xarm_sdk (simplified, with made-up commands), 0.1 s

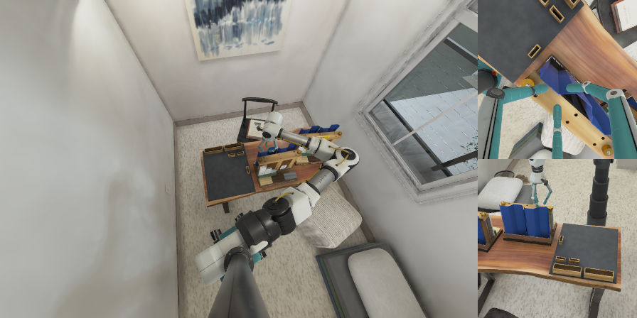R 414 -484 1063, -1 -1 -100, -7 -100 1, 37, tips 0 -26 199, 22 12 199, -21 12 199. Base. Camera 28 -45 2014, 39 -22 -89, -50 -86 0
arm.set_servo_cartesian([413.9, -483.8, 1063.2, 179.3, 0.6, -4.2])
arm.set_gripper_position(182)
arm.move_thumb(0.0, -25.6, 199.4)
arm.move_index(21.6, 12.3, 199.4)
arm.move_middle(-21.5, 12.4, 199.1)
base.move(0.0, 0.0, 0.0)

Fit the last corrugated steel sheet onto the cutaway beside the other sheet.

arm.set_servo_cartesian([407.4, -442.5, 1088.8, 179.4, 0.7, -4.2])
arm.set_gripper_position(245)
arm.move_thumb(0.0, -31.7, 199.4)
arm.move_index(27.0, 15.5, 199.8)
arm.move_middle(-27.6, 16.1, 199.0)
base.move(0.1, 0.2, 0.0)
